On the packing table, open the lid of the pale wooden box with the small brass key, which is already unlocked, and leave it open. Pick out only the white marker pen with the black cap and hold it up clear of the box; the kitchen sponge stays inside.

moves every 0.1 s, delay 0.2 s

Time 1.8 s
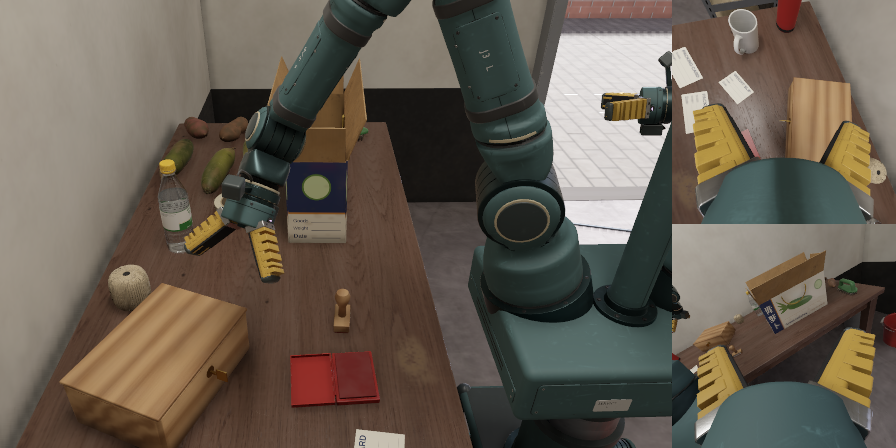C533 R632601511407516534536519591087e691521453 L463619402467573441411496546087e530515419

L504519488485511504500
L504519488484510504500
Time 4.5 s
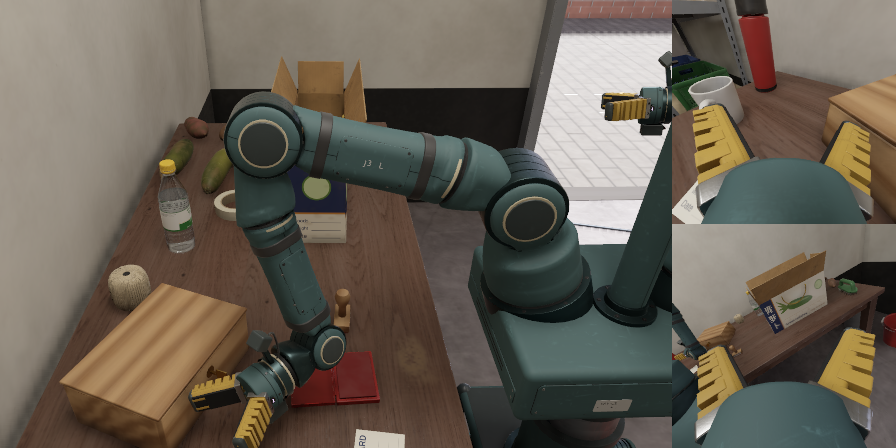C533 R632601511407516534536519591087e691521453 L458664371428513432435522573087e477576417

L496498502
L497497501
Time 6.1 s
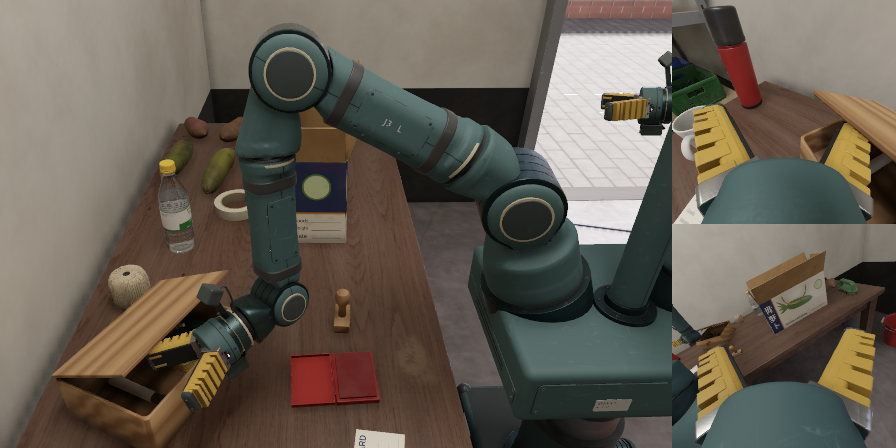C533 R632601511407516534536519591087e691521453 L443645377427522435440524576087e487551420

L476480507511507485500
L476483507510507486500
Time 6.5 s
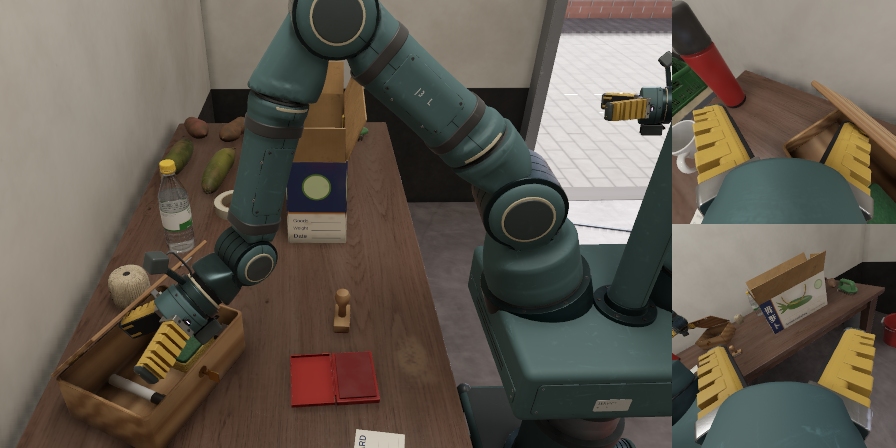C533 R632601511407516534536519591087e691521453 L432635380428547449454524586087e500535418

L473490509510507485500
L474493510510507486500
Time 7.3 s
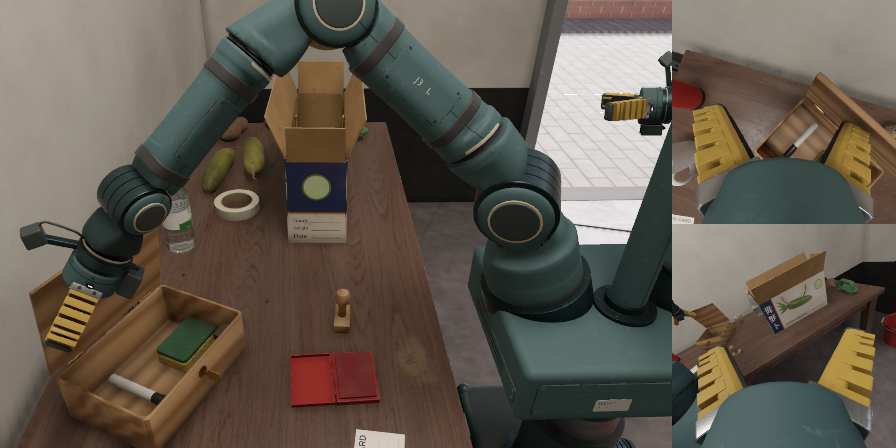C533 R632601511407516534536519591087e691521453 L410628388447583480481511598087e497538428

L503503524506504492500
L517501532503502496500
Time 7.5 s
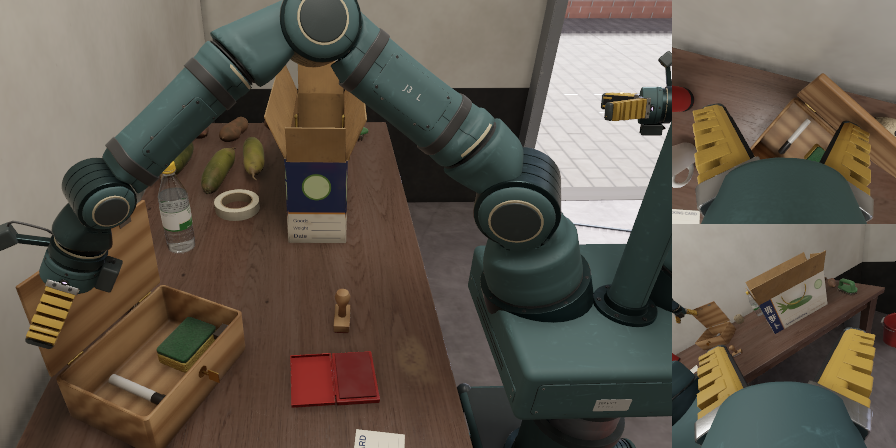C533 R632601511407516534536519591087e691521453 L404628390456589488487507599087e493544428

L527500536
L527500533
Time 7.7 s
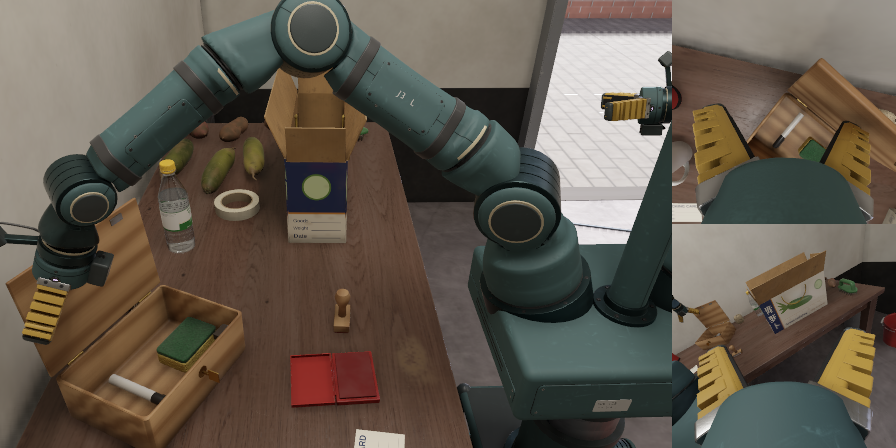C533 R632601511407516534536519591087e691521453 L404629395462592494491503600087e492545429

L520500524
L512501514
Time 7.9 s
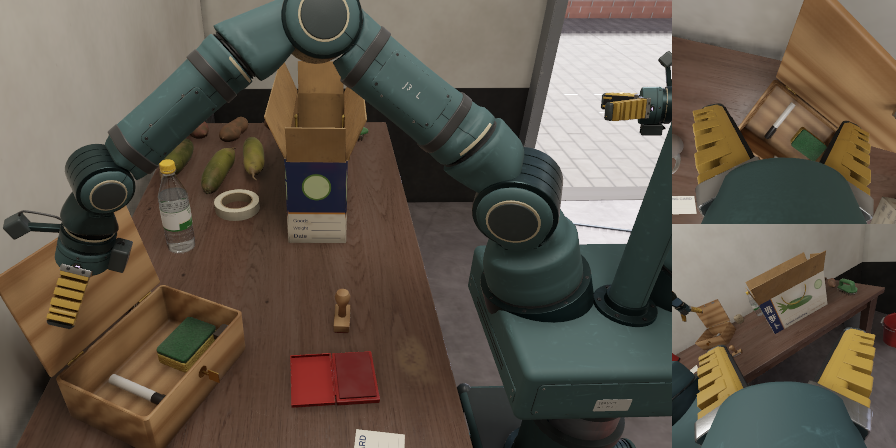C533 R632601511407516534536519591087e691521453 L410629402463593495491502600087e496541432

L507501509
L503500504
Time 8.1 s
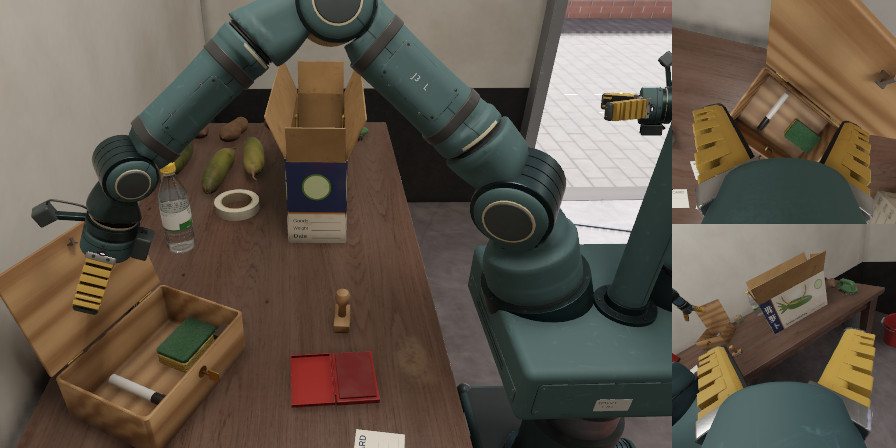C533 R632601511407516534536519591087e691521453 L415629408462593495491502600087e499537434

hold
hold
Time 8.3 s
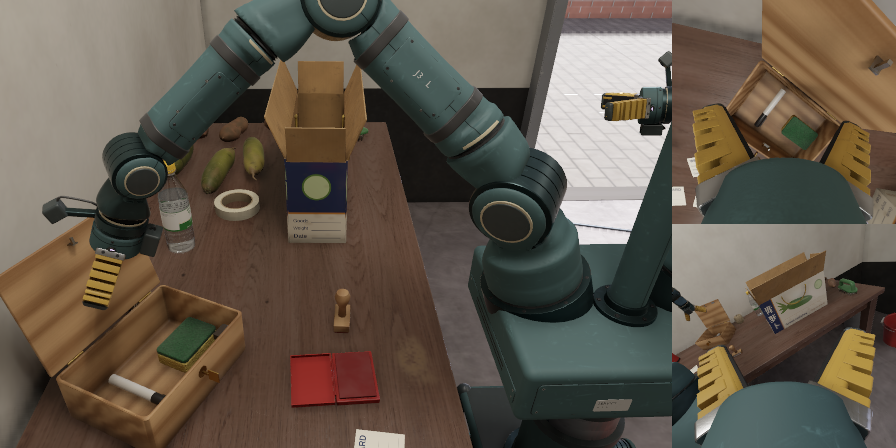C533 R632601511407516534536519591087e691521453 L416629410463593495491502600087e501536435

L503508495500504498479
L506517490500509496460
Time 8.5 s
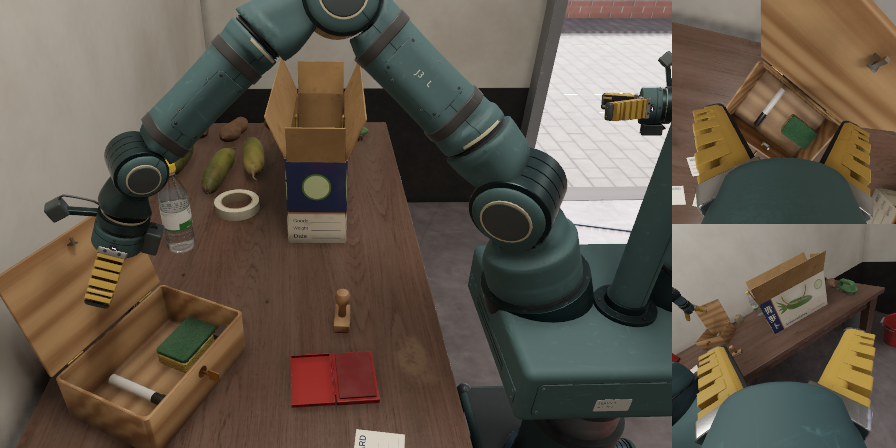C533 R632601511407516534536519591087e691521453 L417629410463593495491502600087e501536435

L508527487500512495460
L508534487500515494460
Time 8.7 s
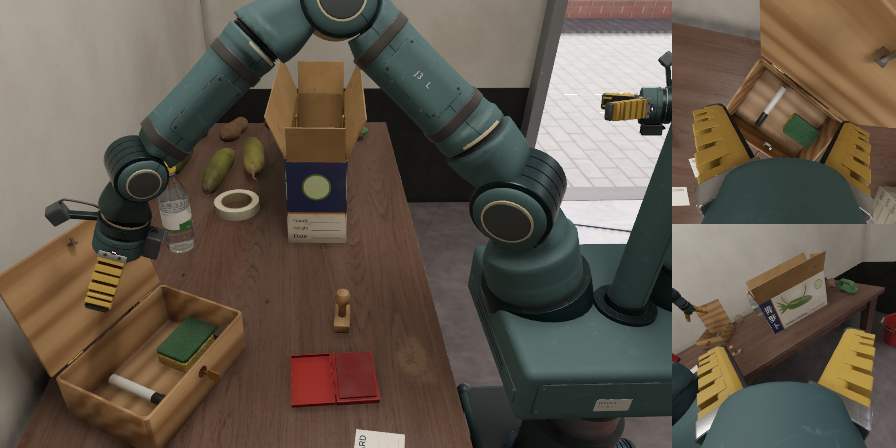C533 R632601511407516534536519591087e691521453 L417631409464593496495502600087e500536434

L507540489499518493460
L504542493499518493480
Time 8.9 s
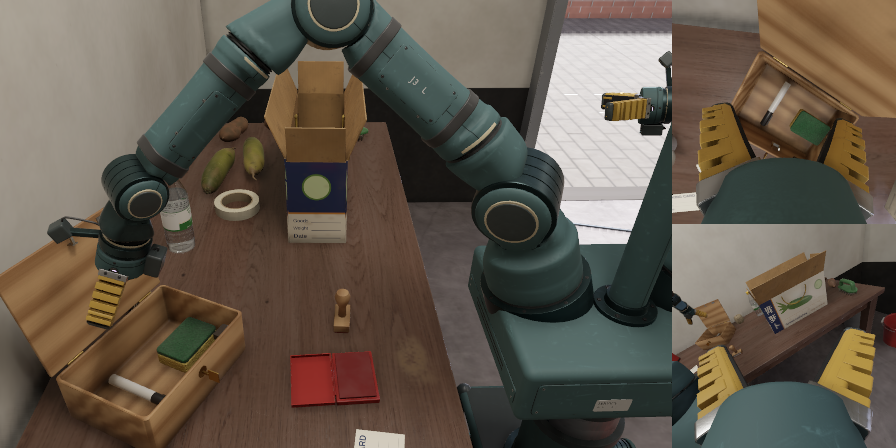C533 R632601511407516534536519591087e691521453 L419637406468595499505503600072e498538432

L503543495500518493500e479528486
L503540496500516493500e482527487
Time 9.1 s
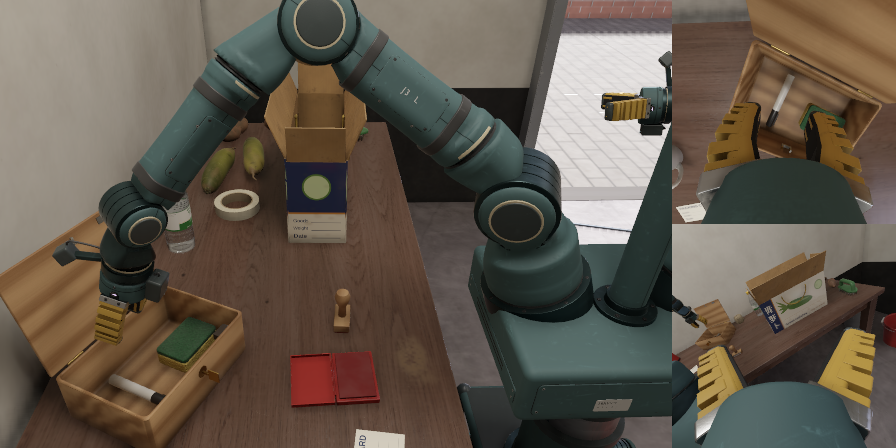C533 R632601511407516534536519591087e691521453 L420646404473596503519503598048e493543429

L502531496500512495500
L501521499500508497500
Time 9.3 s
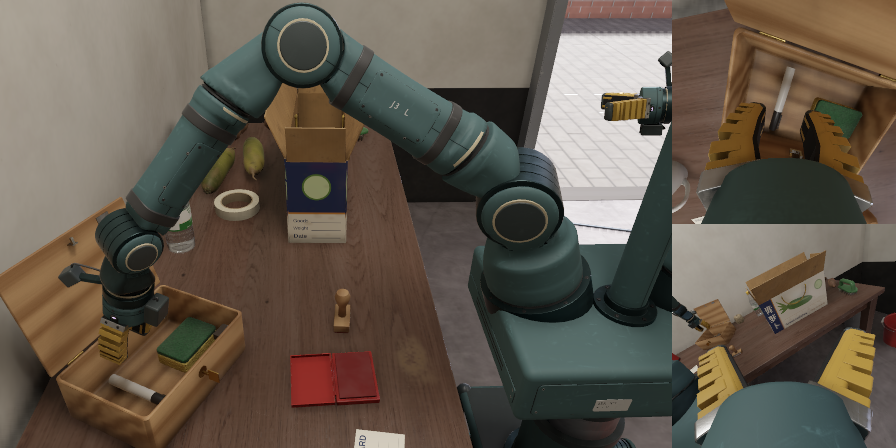C533 R632601511407516534536519591087e691521453 L421655403479598506532501595041e489549426

L501511499500505499500
L501506499500503499500
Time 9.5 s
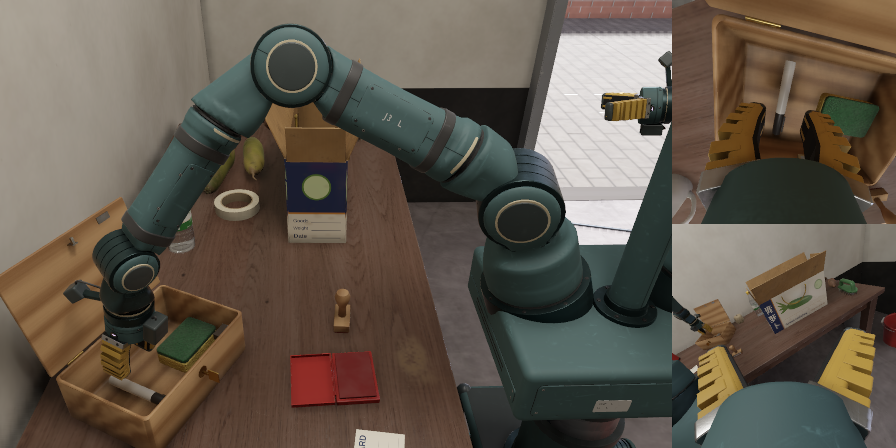C533 R632601511407516534536519591087e691521453 L421662402483598507539500592041e485554424

hold
hold
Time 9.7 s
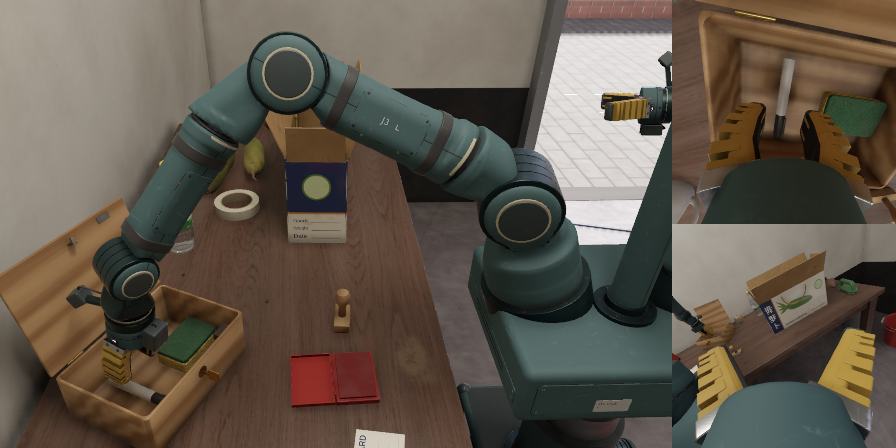C533 R632601511407516534536519591087e691521453 L422664402484598508542500591041e484556424

hold
L500511500
L500522500
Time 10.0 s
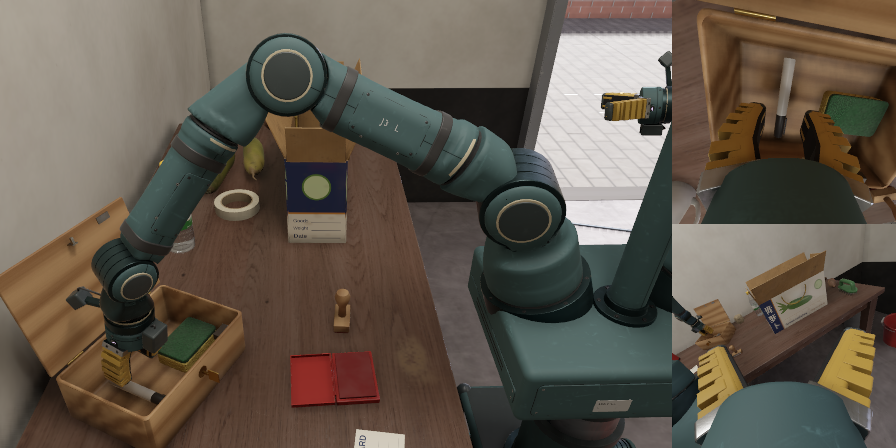C533 R632601511407516534536519591087e691521453 L421664402484598508543500590041e484557423

L500531500
L499531500
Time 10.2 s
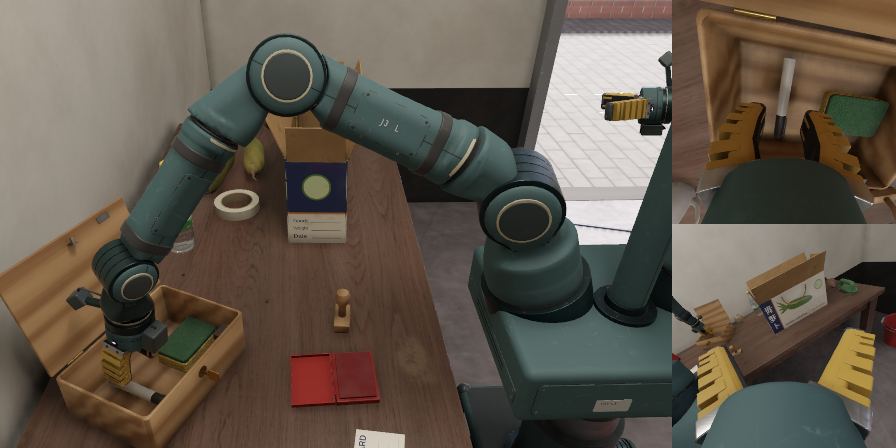C533 R632601511407516534536519591087e691521453 L421665402484598508543500590041e483558423

L500525500
L500518500
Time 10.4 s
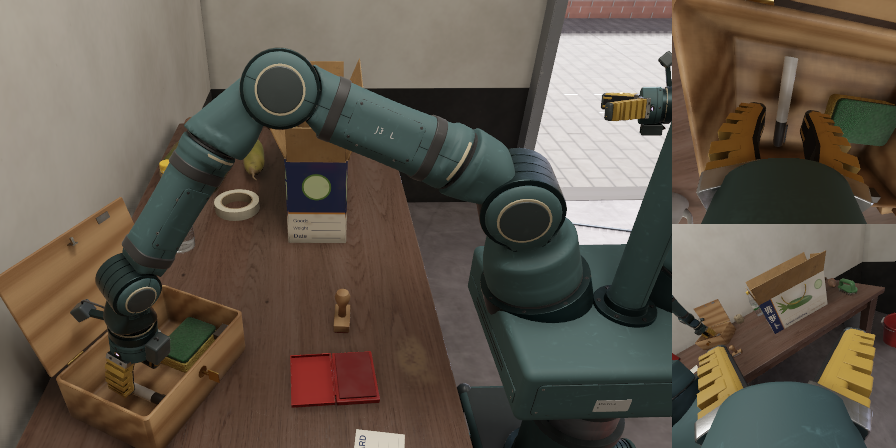C533 R632601511407516534536519591087e691521453 L421672402485599508543500590041e481562423

L500513500
L500509500500500500460
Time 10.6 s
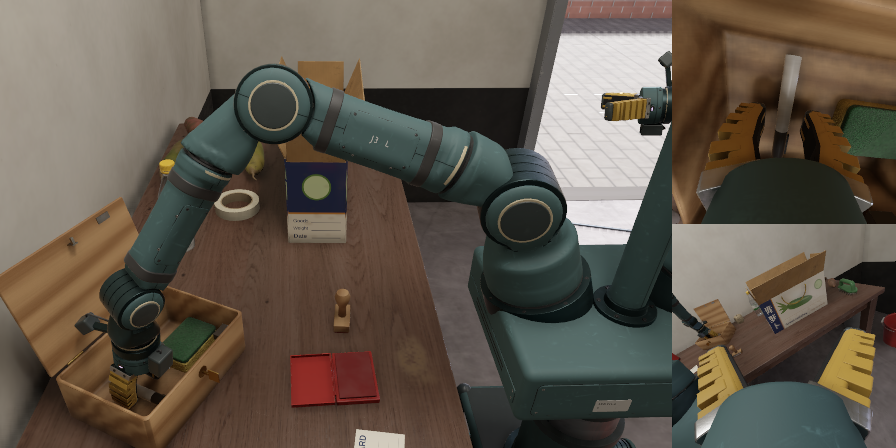C533 R632601511407516534536519591087e691521453 L421678402485599508543500590041e480566422

L500506500
L500504500
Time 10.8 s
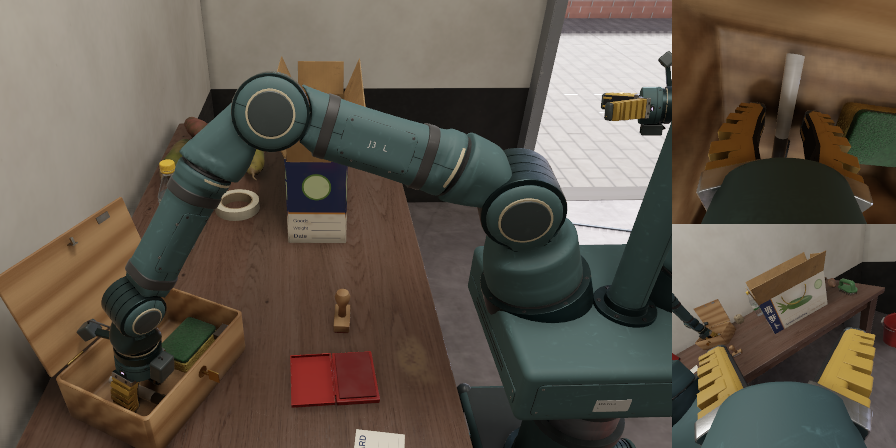C533 R632601511407516534536519591087e691521453 L421681402485598508543500590041e479569422

hold
L501502502500500500500
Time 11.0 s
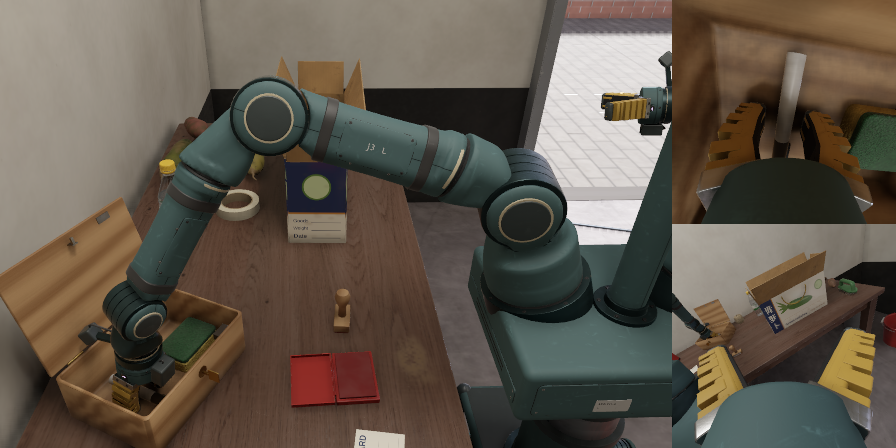C533 R632601511407516534536519591087e691521453 L421682402485599508543500591040e478570422

L500503502
hold
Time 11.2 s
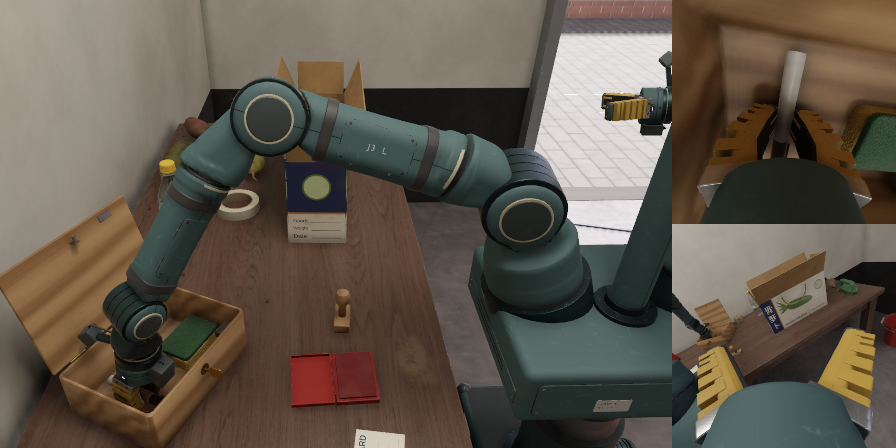C533 R632601511407516534536519591087e691521453 L421682401484598507543500590015e478570422

hold
L500495501
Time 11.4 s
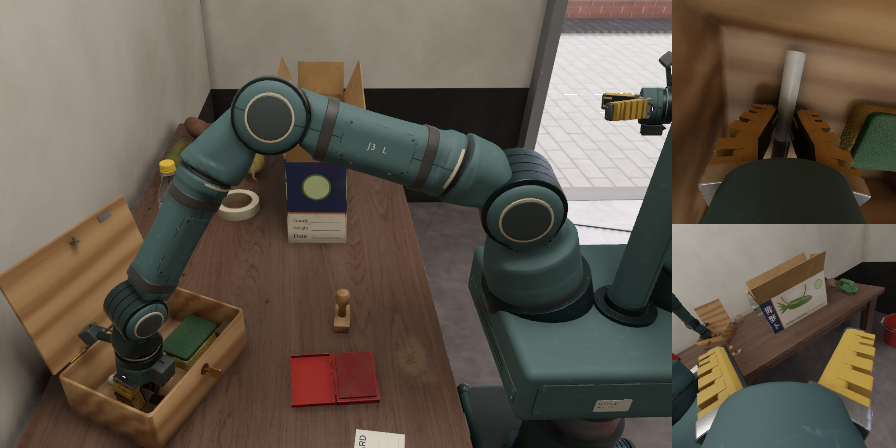C533 R632601511407516534536519591087e691521453 L421682402484598507543500590014e478570422

L500486501
L500473500
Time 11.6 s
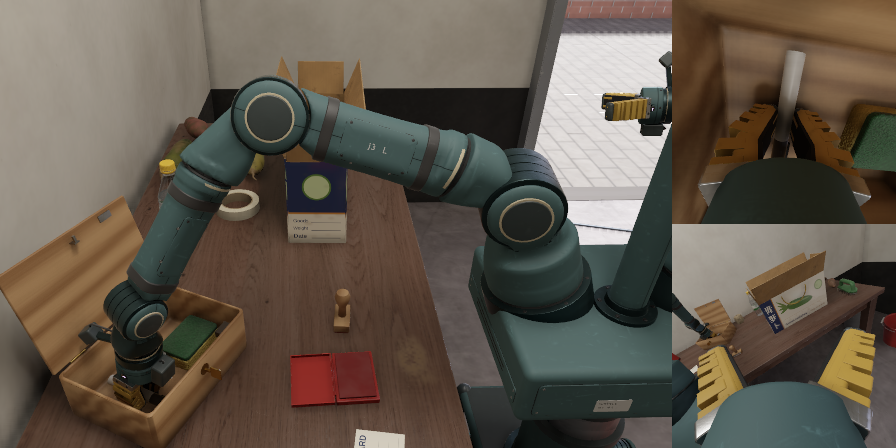C533 R632601511407516534536519591087e691521453 L421682402484598507543500590014e478570422

L500464500
L500457500
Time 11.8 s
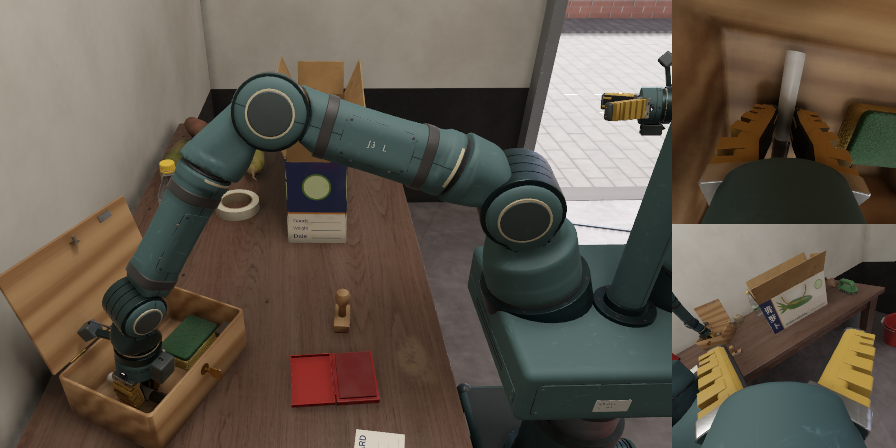C533 R632601511407516534536519591087e691521453 L421679402484598507542500591013e479567422

L501455500499500501500e516468502
L503454498499500502500
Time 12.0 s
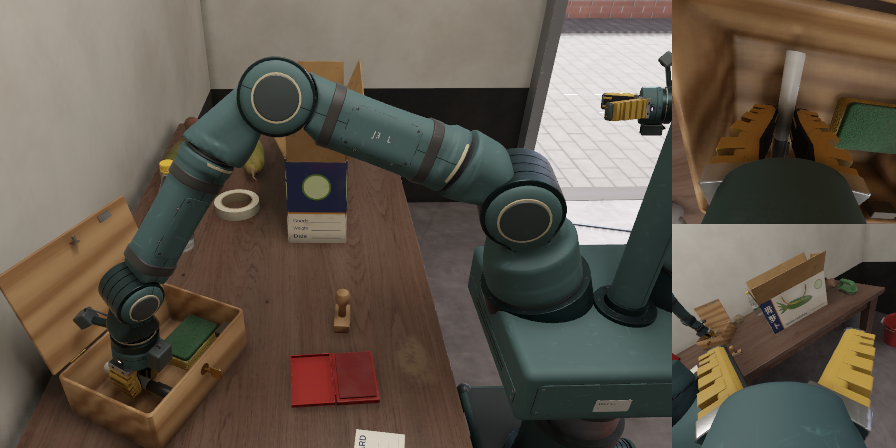C533 R632601511407516534536519591087e691521453 L421672402484598507542500591013e481562423

L505452497498500504500
L508452496497499506500
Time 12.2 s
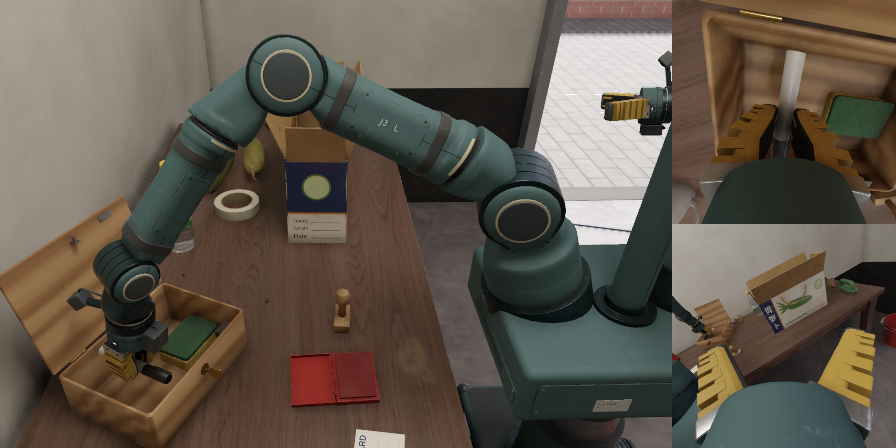C533 R632601511407516534536519591087e691521453 L422662402483598507542501591013e485555424

L510453496496498507500
L511452495495498508500
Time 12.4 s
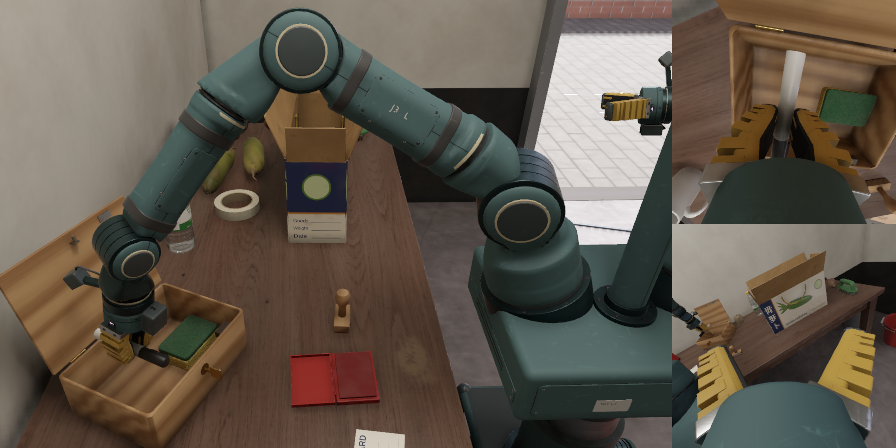C533 R632601511407516534536519591087e691521453 L423652401480598506542503591013e490548424

L512453494495499509500
L512453494495499509500
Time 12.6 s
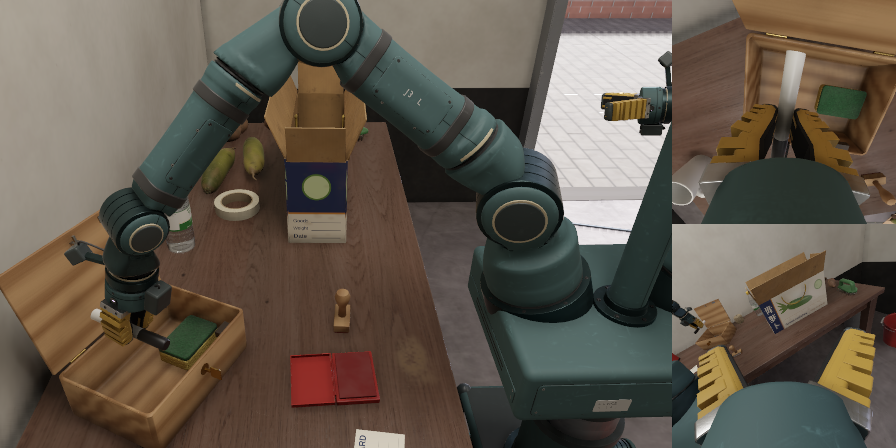C533 R632601511407516534536519591087e691521453 L425642400475597503541508591013e496539425

L511456495496499508500
L508464496497499506500
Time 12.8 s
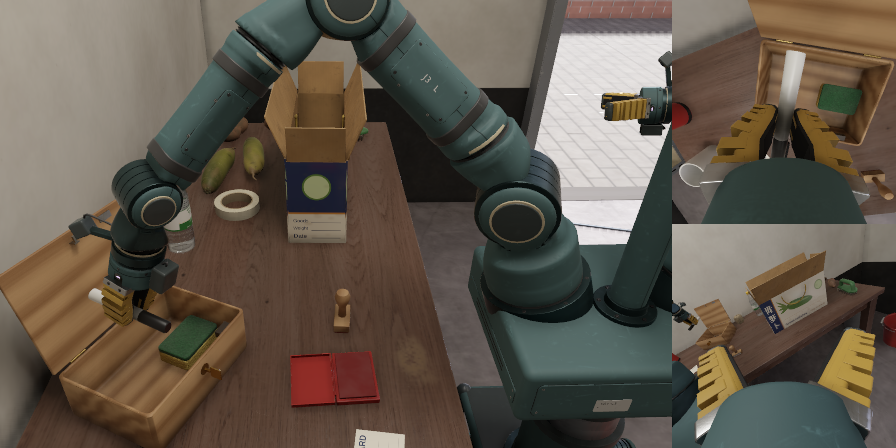C533 R632601511407516534536519591087e691521453 L427631399468595499539514591013e504532424

L506476497497499504500
L502488498
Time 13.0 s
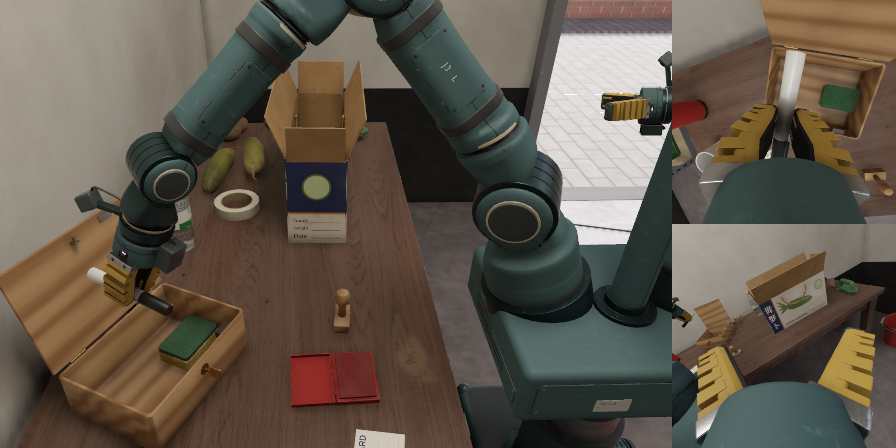C533 R632601511407516534536519591087e691521453 L430621398462592496537520591013e512525423

L500496500
hold
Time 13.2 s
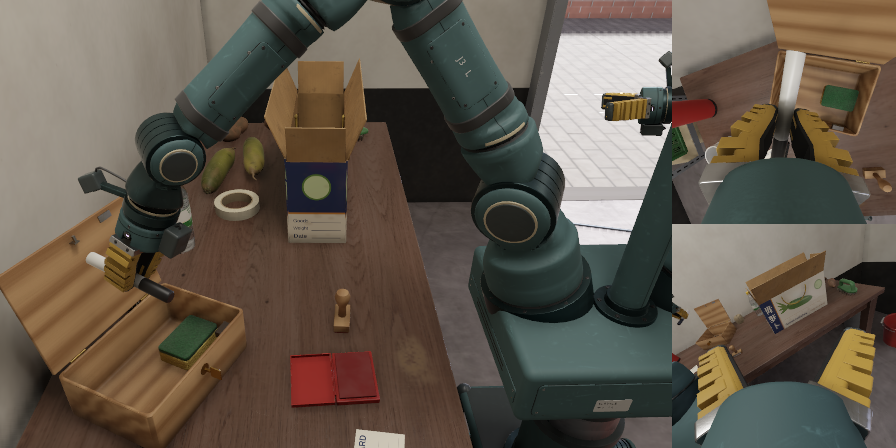C533 R632601511407516534536519591087e691521453 L431616397459591493536523590013e517522422

L500500500500500501500
hold
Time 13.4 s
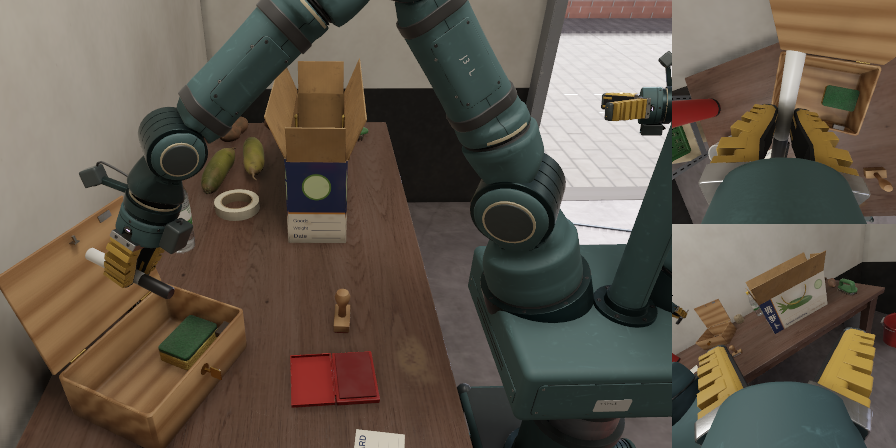C533 R632601511407516534536519591087e691521453 L431615397459591493536523590013e517521421

hold
hold
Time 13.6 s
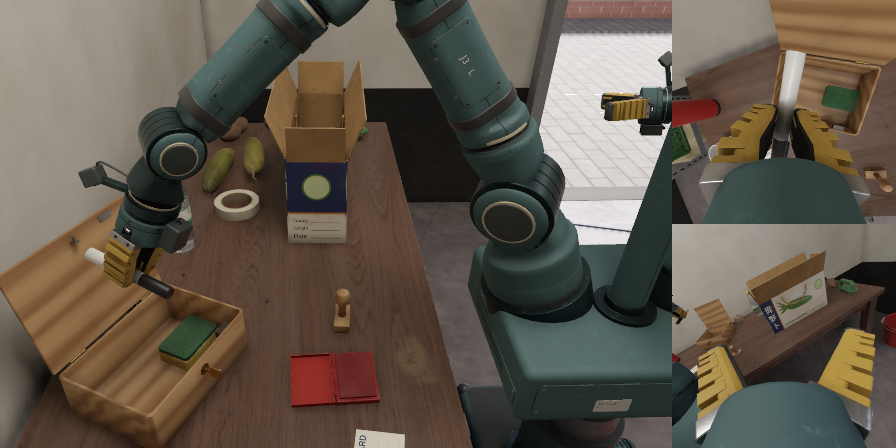C533 R632601511407516534536519591087e691521453 L431615397458591493536524590013e517521421

hold
hold
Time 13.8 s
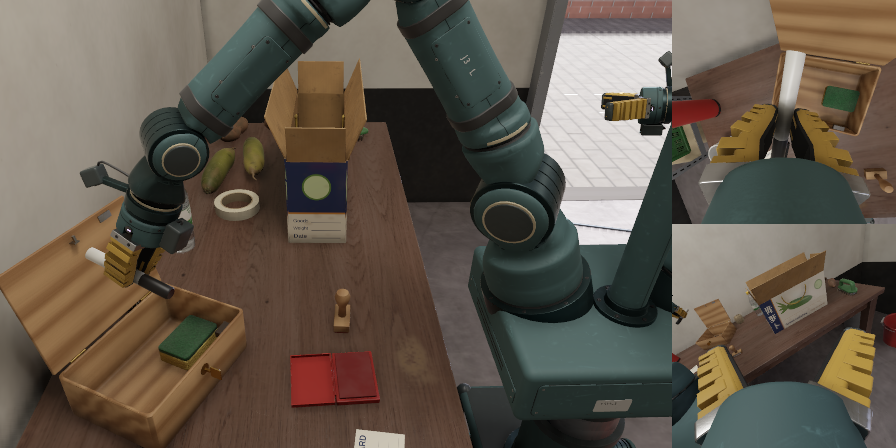C533 R632601511407516534536519591087e691521453 L432615397458590493536524590013e518521421

hold
hold
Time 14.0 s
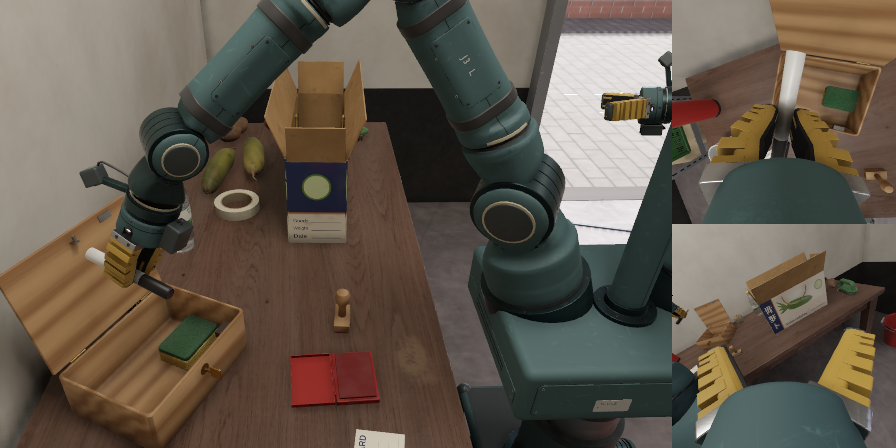C533 R632601511407516534536519591087e691521453 L431615397458590493536524590013e518521421

hold
hold
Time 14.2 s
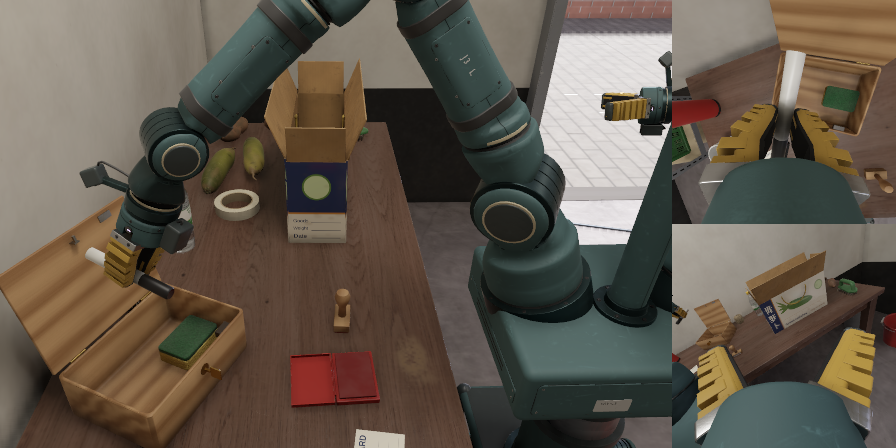C533 R632601511407516534536519591087e691521453 L431615397458590493536524590013e518521421

hold
hold
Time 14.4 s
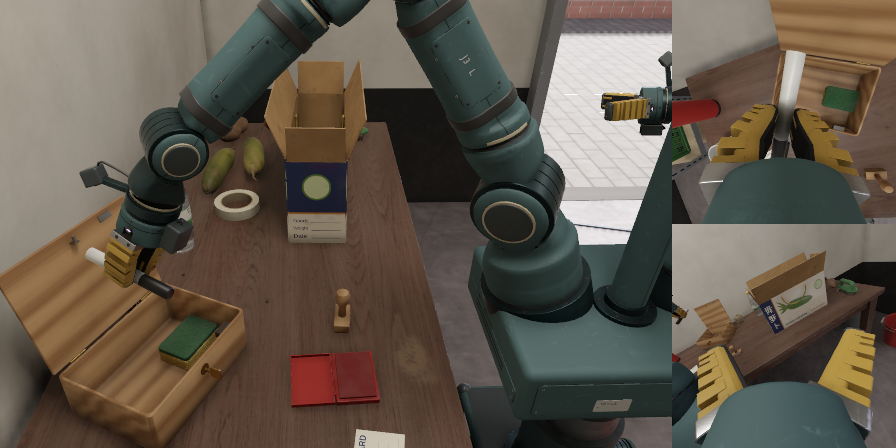C533 R632601511407516534536519591087e691521453 L431615397458590493536524590013e518521421

done
